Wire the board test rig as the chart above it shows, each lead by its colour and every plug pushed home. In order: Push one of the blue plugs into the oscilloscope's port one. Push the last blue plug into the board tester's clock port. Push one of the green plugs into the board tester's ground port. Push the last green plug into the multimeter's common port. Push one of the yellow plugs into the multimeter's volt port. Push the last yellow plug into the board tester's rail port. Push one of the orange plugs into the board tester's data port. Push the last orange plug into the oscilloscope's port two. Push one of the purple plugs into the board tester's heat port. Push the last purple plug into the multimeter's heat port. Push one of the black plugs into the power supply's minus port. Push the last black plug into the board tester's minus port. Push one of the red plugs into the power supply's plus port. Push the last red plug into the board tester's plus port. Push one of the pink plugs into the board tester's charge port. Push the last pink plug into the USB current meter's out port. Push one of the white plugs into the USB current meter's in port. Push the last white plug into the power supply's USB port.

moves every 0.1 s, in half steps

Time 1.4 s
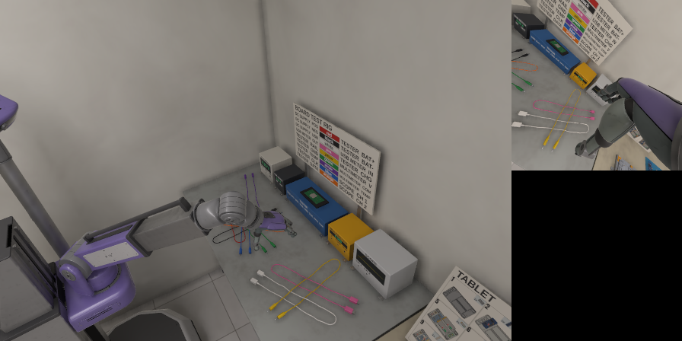C535 R490686421500600500585500552093t515490622i521603619m504605623r487605619l472601598e447647409

R498498499
Rm500499500
Ri498500500m500485501r500493502l500498501
Ri496500500m500461494r500464501l501481507
Ri495500500m501442477r501442485l504457503
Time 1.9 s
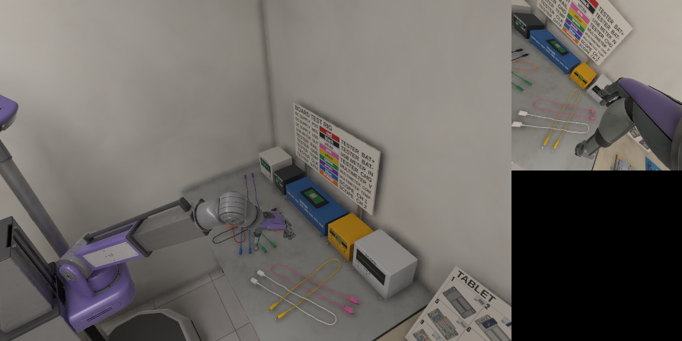C535 R490686421500600500585500552086t515490622i518603619m504578622r487584623l472591603e447647409

Rm502448466r503439464l509440482
Rm502470470r504461462l509451468
Ri499500500r503483472l507474470
Rm501497493l503492483
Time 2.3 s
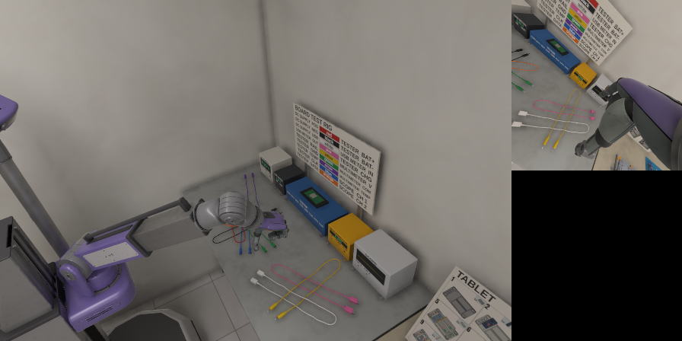C535 R490686421500600500585500552065t515490622i516603619m506537588r491532582l481533575e447647409

Rl501499495
R499496502r500500497l501499498
R499488502l501500499e499488502
R499476502e502478501
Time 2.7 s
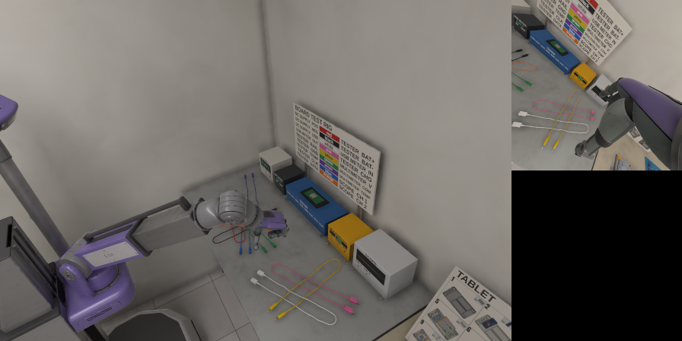C535 R490685421500600500585500552065t515490622i516603619m506536587r491531579l482532571e447647409

R498464499e500466500
R498456499e500458500
R498446499e501450498
R499444502e500446500
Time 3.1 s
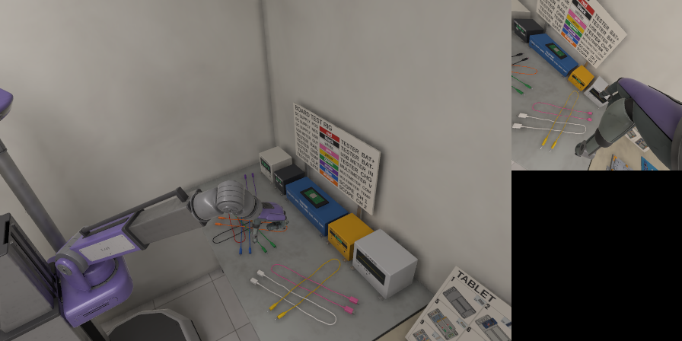C535 R490676421500600500585500552065t515490622i516603619m506536587r491532579l482532571e447639409

R499448502e500450500
R497458501e500458500
R498454499e498454499
R498450499e500452500
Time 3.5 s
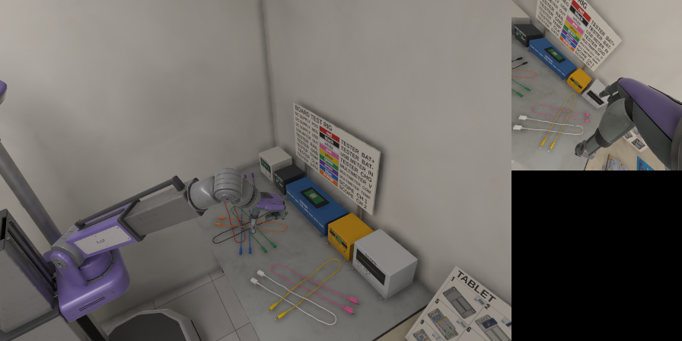C535 R490667421500600500585500552065t515490622i516603619m506536587r491532579l482532571e447629409

R500452500e500452500
R497452501e500454500
R497452501e500454500
R497450501e500452500
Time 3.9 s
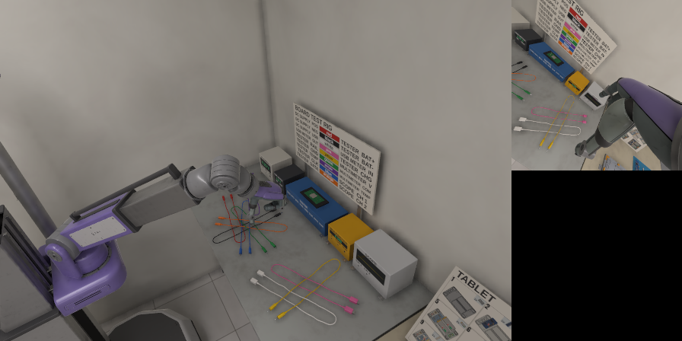C535 R490657421500600500585500552065t515490622i516603619m506536587r491532579l482532571e447620409

R500450500e503452499
R500448500e500448500
R498448499e500450500
R497454501e500456500
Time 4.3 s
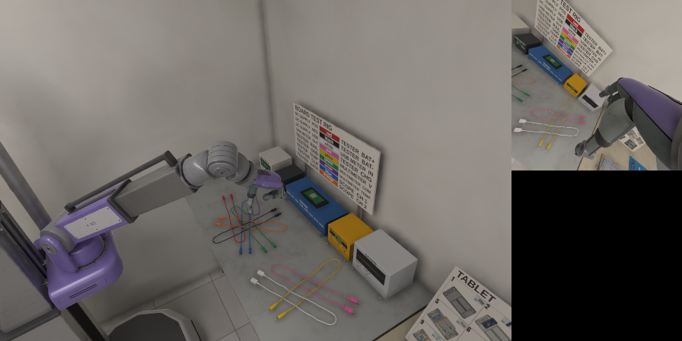C535 R490648421500600500585500552065t515490622i516603619m506536587r491532579l482532571e447610409

R497456501e500456500
R499450502e500452500
R500452500e500452500
R498456499e499456497
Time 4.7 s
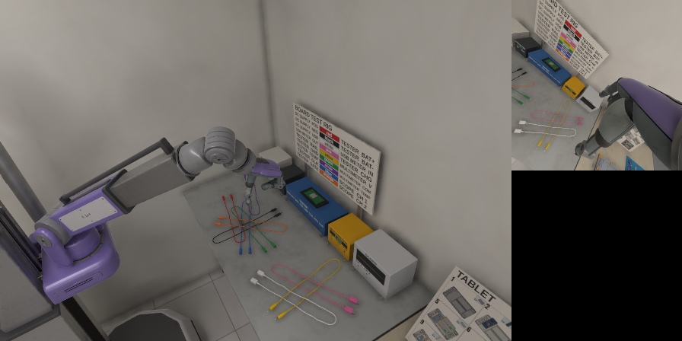C535 R490639421500600500585500552065t515490622i516603619m506536587r491532579l482532571e447601409

R498460499e500460500
R497464501e498464499
R499474502
R497486501
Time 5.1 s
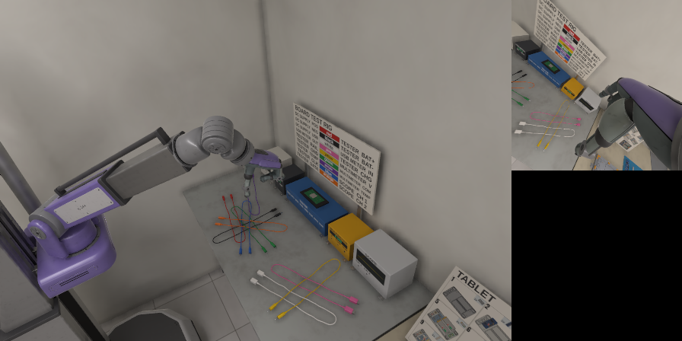C535 R490633421500600500585500552065t515490622i516603619m506536587r491532579l482532571e447595409

hold
hold
hold
hold
B503495500
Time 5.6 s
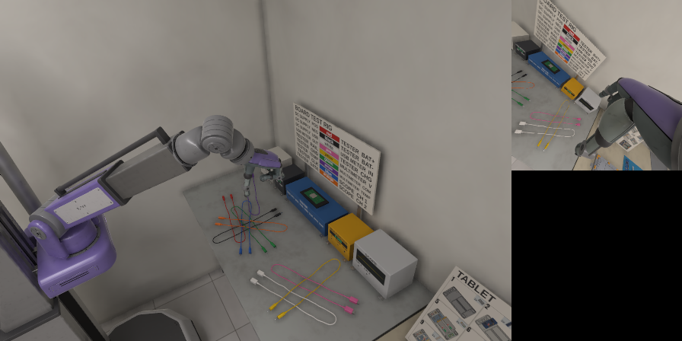C535 R490633421500600500585500552065t515490622i516603619m506536587r491532579l482532571e447594409

B508484500
B515471500
B521460500
R506502496 B526452501
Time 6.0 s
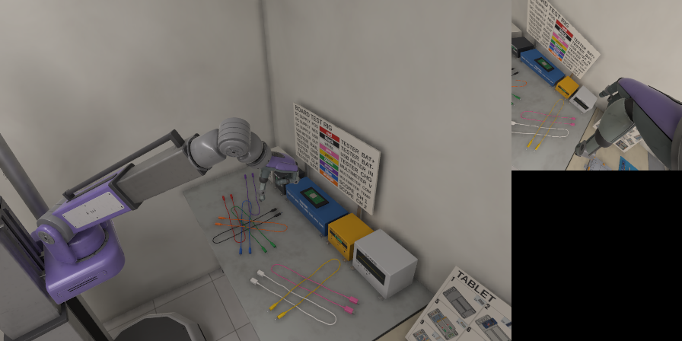C535 R503633413500600500585500552065t515490622i516603619m506536587r491532579l482532571e457594403

B528448501
B529447500
B527450500
B523457501
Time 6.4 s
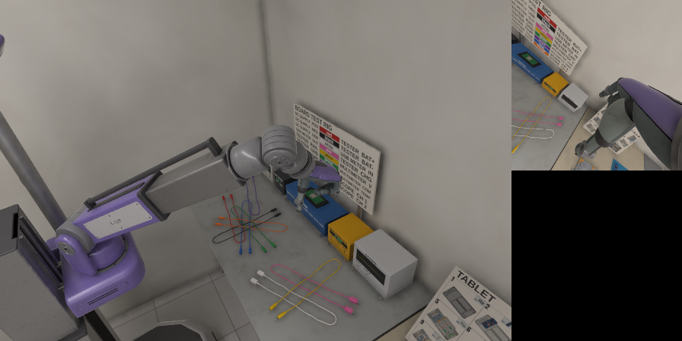C535 R525633401500600500585500552065t515490622i516603619m506536587r491532579l482532571e479594391

B517467501
B511479500
hold
hold
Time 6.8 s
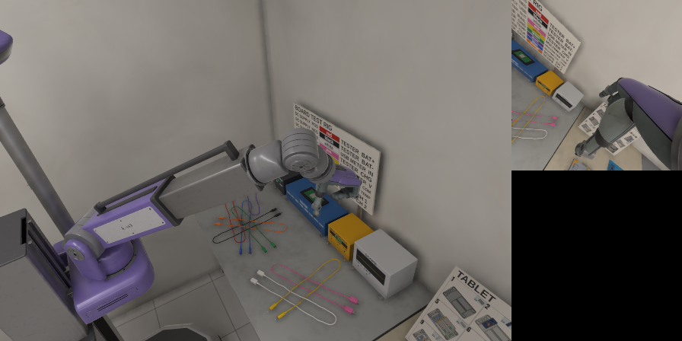C535 R532633397500600500585500552065t515490622i516603619m506536587r491532579l482532571e488594386

hold
hold
hold
hold
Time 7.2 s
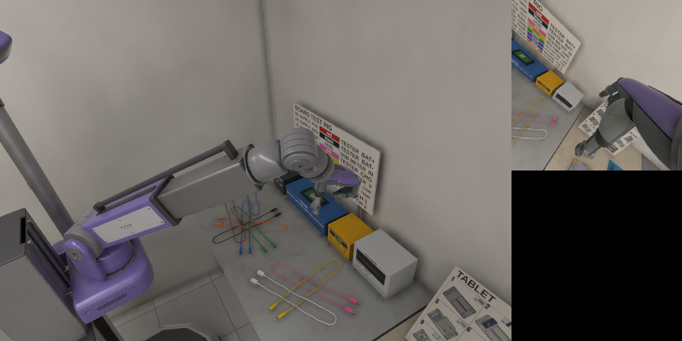C535 R531633397500600500585500552065t515490622i516603619m506536587r491532579l482532571e488594386

hold
R496510503507496503500t500503500i500498501
R493526505512492508500t500506500i500495502
R489556515510486507500t500509500i500492502
R482582524505478503500t500510500i499491502
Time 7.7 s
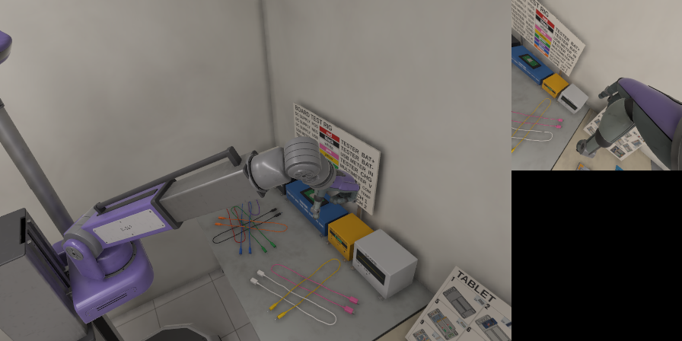C535 R530638398496600505583500556056t515496622i516598620m506536587r491532579l482532571e489599384

R476606533504472495500t500510498i499491499
R470618535509468491500t500511491i500491495
R468624534518466482500t500511487i500491490
R467626531526466477500t501509488i501491487
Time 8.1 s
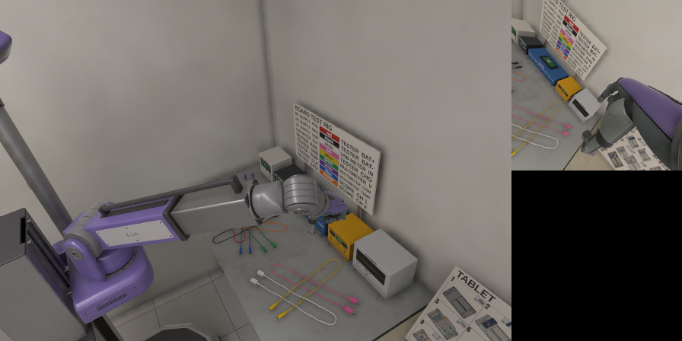C535 R525660405501599510569492572036t515510614i515586616m506536587r491532579l482532571e486621384

R468628534526466479500t501509491i501490489
R471622533518468486500t501509494i501490493
R480586524509478495500t501510496i501490497
R490538511503490499500t501510498i501491499
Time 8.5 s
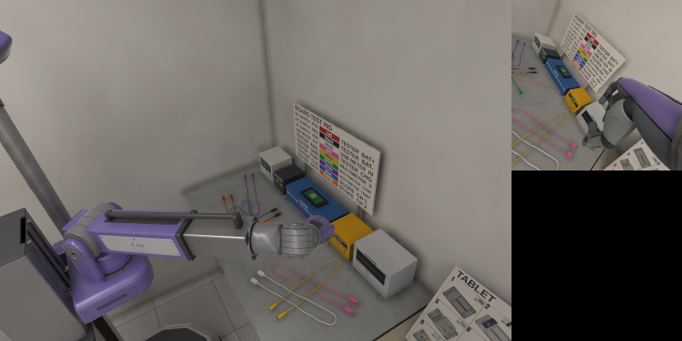C535 R520683411507597524552476582019t517521605i517574605m507536587r491532579l482532571e482645382

R496506503t501504499i501495500
Rt500503500i500495500
Ri500496500
Ri500497500
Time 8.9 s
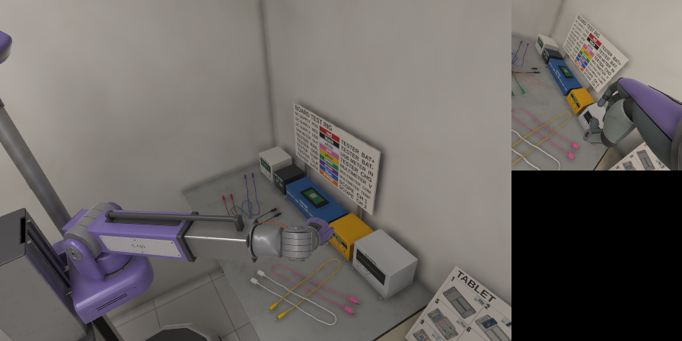C535 R520684412507597524551476583009t517527604i518567605m507536587r491532579l482532571e482646383

Rt500503500
Rt501502498i501496498r500500499l501500499
Rt501500500i500500499l501500500
Rt500501500i500501500
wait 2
R490516511499498502500
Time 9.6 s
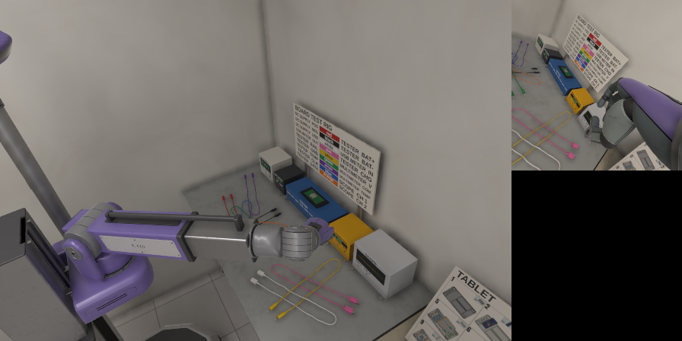C535 R520684412507597524551476583006t517530604i518566605m507536587r491532578l482532571e482646383

R483536523500498504500
R474560536498498508500
R470576543497500510500
R464590552497498512500
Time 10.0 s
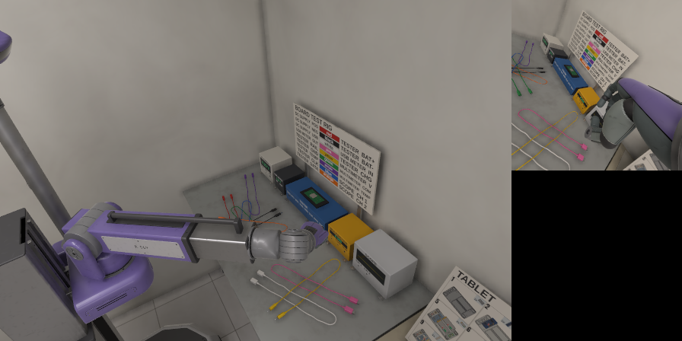C535 R516694418502597523551479583006t517530604i518566605m507536587r491532578l482532571e480654388

R460600556497498512500
R457604562496498513500
R455606561496498513500
R455602563496492513500
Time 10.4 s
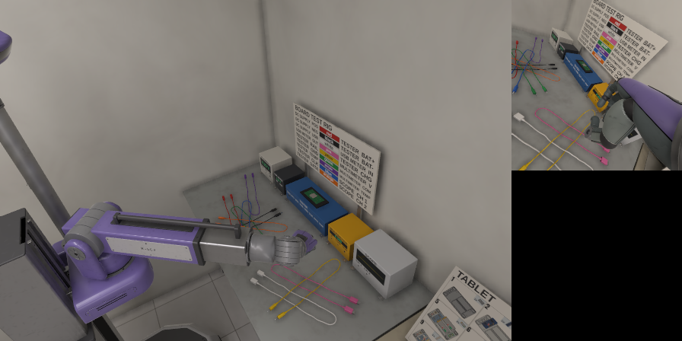C535 R508715429493598521552485584006t517530604i518566605m507536587r491532578l482532571e475669398

R453598566495484511500
R451578570493464501500
R448558572493444492500
R448540571493432488500
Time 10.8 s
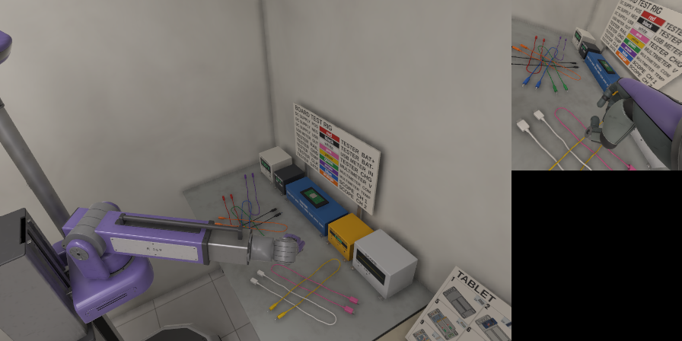C535 R498731442488598514532490594006t517530604i518566605m507536587r491532578l482532571e474681410

R449532569493430488500
R449530569492428489500
R449532569492426494500
R451532570492426498500
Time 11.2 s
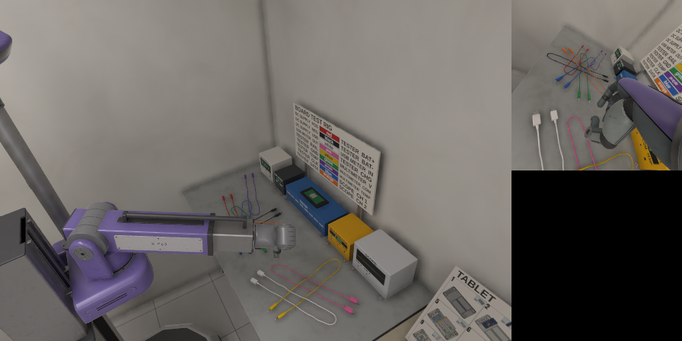C535 R488738455491600503485495599006t517530604i518566605m507536587r491532578l482532571e476685426

R454530569490426502500
R452530568489426508500
R452530568489428513500
R454532569490428515500
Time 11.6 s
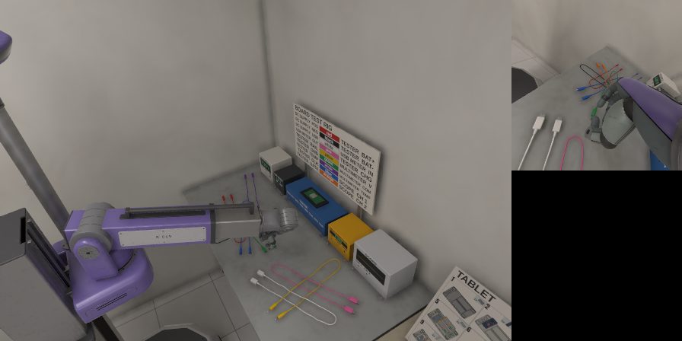C535 R479745468488599491440500580006t517530604i518566605m507536587r491532578l482532571e480690448

R454532569489428515500
R452532568489428510500
R449530569489428504500
R448530571492428498500
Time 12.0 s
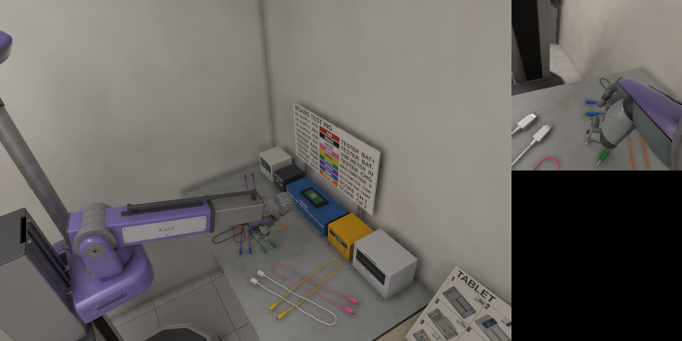C535 R470751481489597478410500543006t517530604i518566605m507536587r491532578l482532571e479697474

R448534566494430495500
R456542554496440498500
R466550544496452503500
R480554528496470505500
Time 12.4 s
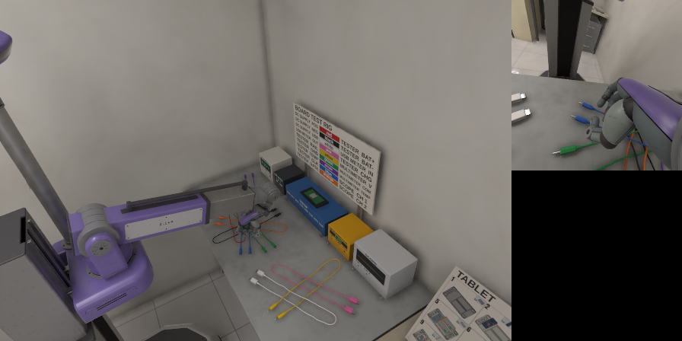C535 R461760492501596472400502503006t517530604i518566605m507536587r491532578l482532571e469705496

R489548513497484505500
R496530503
hold
hold
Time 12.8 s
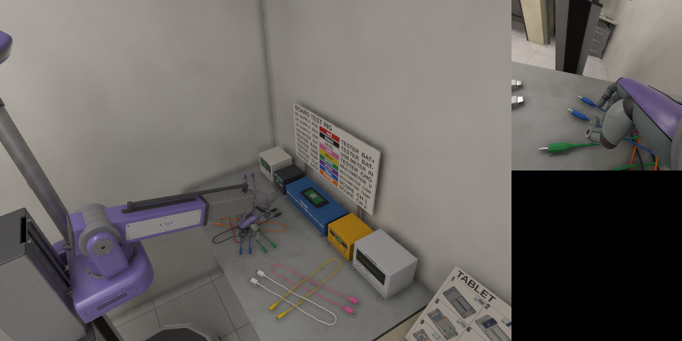C535 R460767494501596471400500495006t517530604i518566605m507536587r491532578l482532571e468711500

hold
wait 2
R502498496
hold
hold
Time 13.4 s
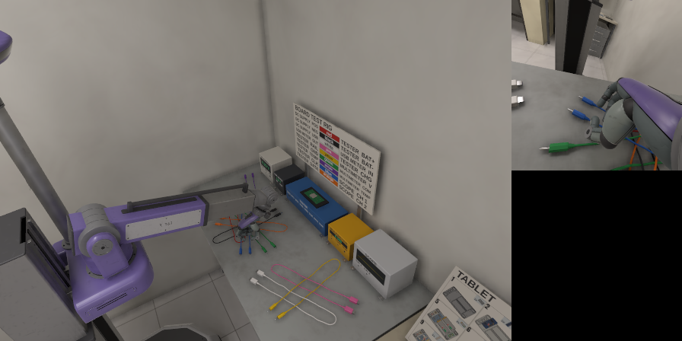C535 R460766494501596471400500496006t517530604i518566605m507536587r491532578l482532571e468711500

hold
R500510487
R499522475
R498530468
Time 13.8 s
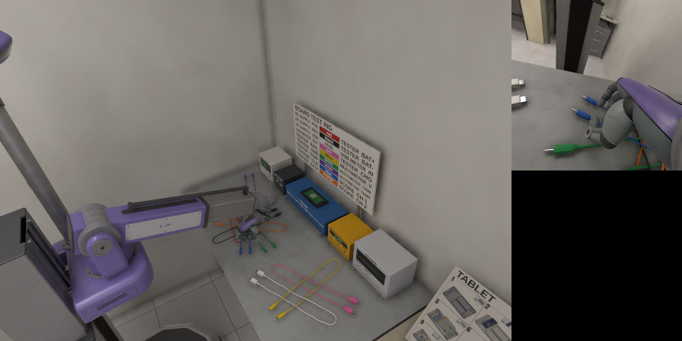C535 R460769491501596471400500496006t517530604i518566605m507536587r491532578l482532571e468713498

R499530471
R499530479
R499528488498498499500
R500524496
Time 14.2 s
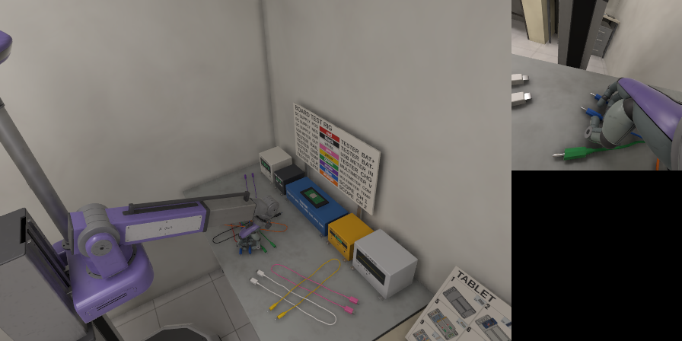C535 R460775488501596470400500495006t517530604i518566605m507536587r491532578l482532571e468718495

R501516498
hold
R499502497
hold
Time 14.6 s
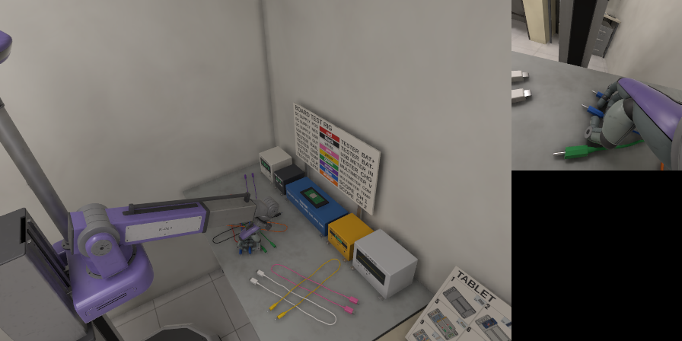C535 R460777488501595470400500495006t517530604i518566605m507536587r491532578l482532571e468720495

hold
hold
hold
R499498497t500503500i500497500
Rt500505500i500496500
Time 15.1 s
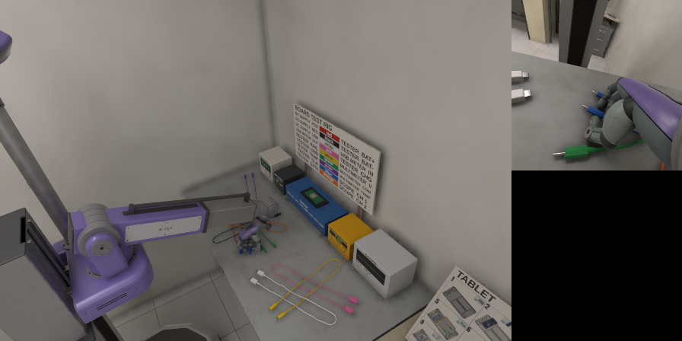C535 R460777488501595470400500495004t517531604i518564605m507536587r491532578l482532571e468720495

Ri500496500
R500498500i501495499
Ri501495499
Rt500501500i501495499
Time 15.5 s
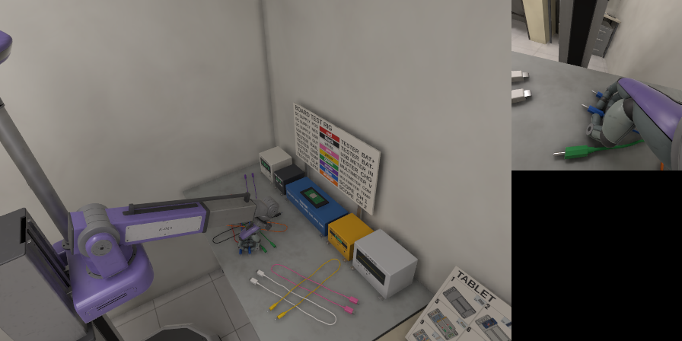C535 R460777488501595470400500495000t517535604i519559604m507536587r491532578l482532571e468720495

Rt500499500i500499500
Rt501507496i501494496m500499498r500499498l501500498
Rt502515491i503487491m500498496r500499496l501499496
R499498497t503520487i504483486m500498496
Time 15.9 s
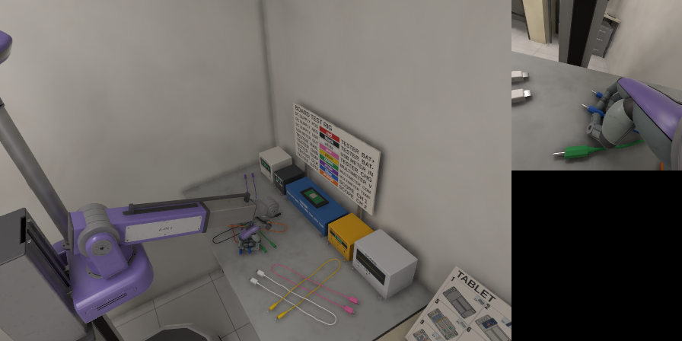C535 R460777488501595470400500495000t518536603i519556602m507535584r492531576l482532568e468720495

Ri504484488m500498496r500499496l502499496
Rt503521486i504483488m500498496r500499496l502500496
Rm500499496r500499496l502500496
R500486500t502521485m500499496r500499496l501499496
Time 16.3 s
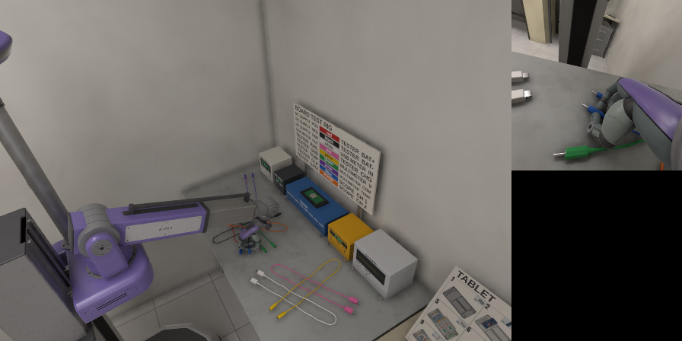C535 R460776488501595470400500495000t518537604i519556603m507533579r492530572l484531563e468720495

R500464500m500499496r500499496l500499496
R498436499501502498500m500499496r500499496
R498414499504504495500m500499496r500499496l500500498
R498404513505518494500m500499496r500499496l500501498
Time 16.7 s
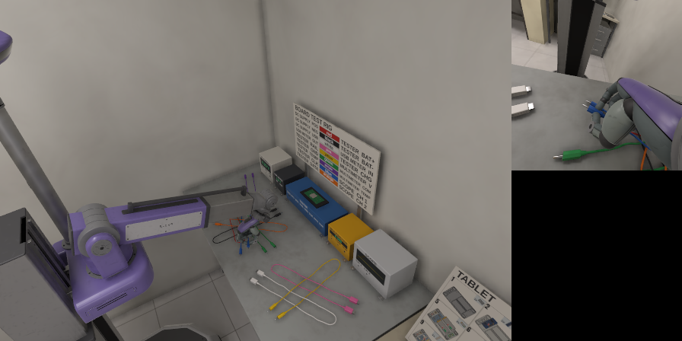C535 R460764488503596472400502497000t518537605i519556603m507532575r492528568l483530559e467710494

R499402530505538494500
R501410549504558497500t502520484m500500497r500500497
R502422556506568501500
R503428559512572499500
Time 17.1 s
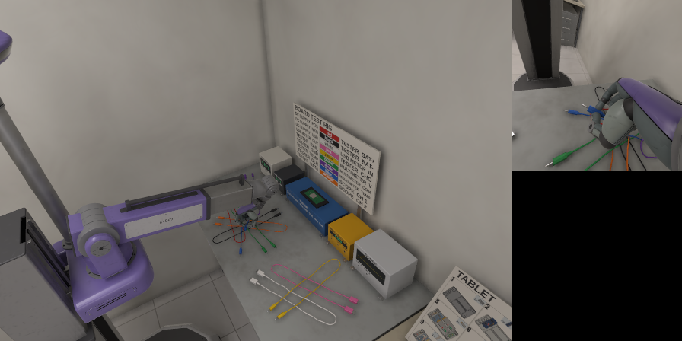C535 R460747498495597475406504534000t518537604i519556603m507532571r492528566l483531557e469694492

R499430557518572491500m500501498r500501497l501500500
R497430556519572487500
R497430558520574490500
R498430559518574495500
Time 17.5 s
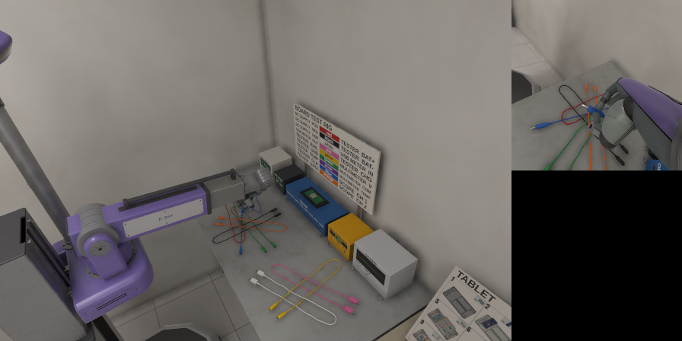C535 R460734510493599490433503574000t518537604i519556603m507533570r492529564l483531556e464682485

R500432560514574502500
R501432558510572511500
R501434558506572520500t503520483
R501434558506570520500
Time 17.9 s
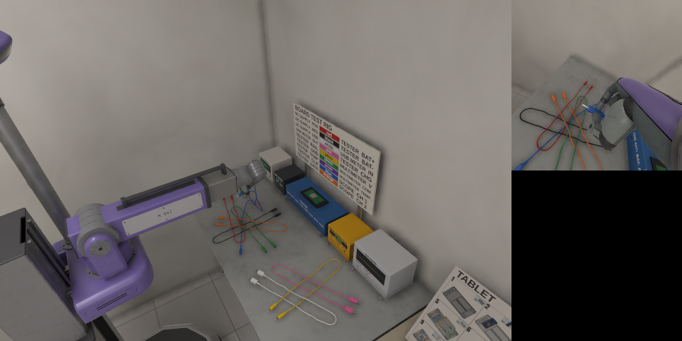C535 R459721522482598500474496597000t518537605i519556603m507533570r492529564l483531556e458673483

R500432560509572513500
R499426557514574507500
R498420555516576503500
R499412553519576502500
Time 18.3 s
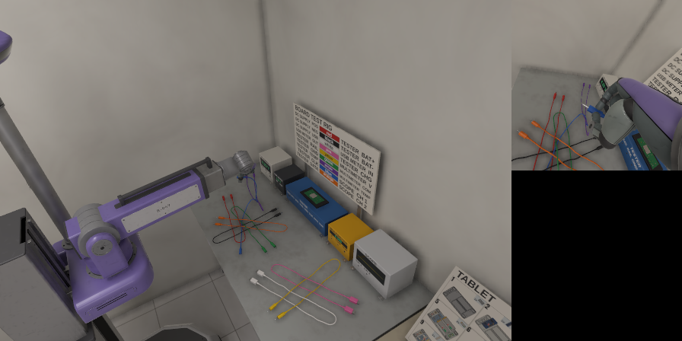C535 R459706534481597516523488597000t518538605i519556603m507533570r492529564l483531556e447664483

R502402552520574501500
R506394552522574500500
R513390555524574500500
R513390557526574501500
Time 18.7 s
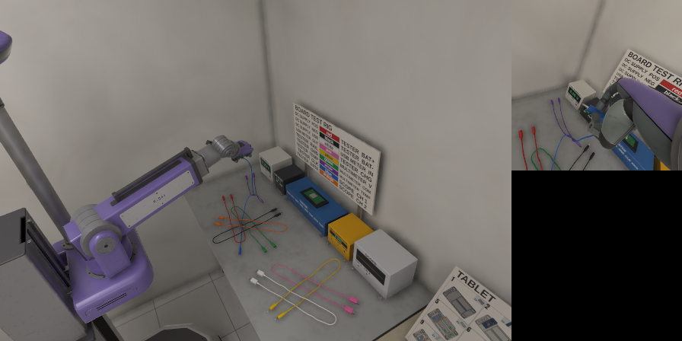C535 R461686545493593536565477572000t518538605i519556603m507533570r492529564l483531556e432652487

R508390553527574504500
R498388546529574505500t502520482i504483488
R491388538530572508500
R488384530531572508500
